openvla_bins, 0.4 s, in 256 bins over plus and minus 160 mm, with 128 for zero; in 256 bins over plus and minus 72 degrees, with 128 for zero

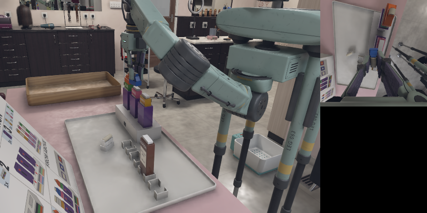R -91 -118 906, -5 92 39, 79 -21 58, 17. Base. Camera 1343, 5 -92 -40

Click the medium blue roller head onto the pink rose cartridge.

130 122 151 127 142 134 18 128 128 128
